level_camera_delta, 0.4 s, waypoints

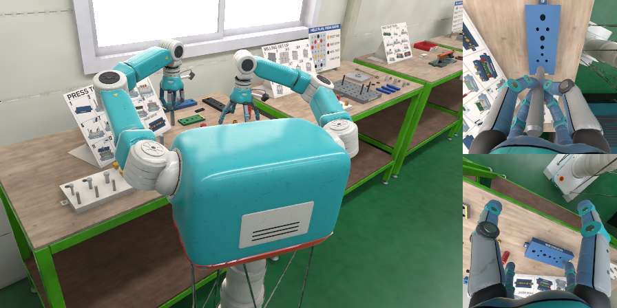R 71 575 1171, 0 100 0, -94 0 -35, 126, tips 0 -73 123, 72 0 123, 0 72 123, -72 0 123. L -181 564 1215, 0 100 -1, 100 0 -8, 9, tips 0 10 123, 12 0 123, 0 -13 123, -10 0 122. Base. Camera 801, 4 53 85, 100 -7 0

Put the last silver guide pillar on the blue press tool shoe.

R500500500500500500500 L570514548501500500491t500474480i463499465m501540463r534498470 B500500500
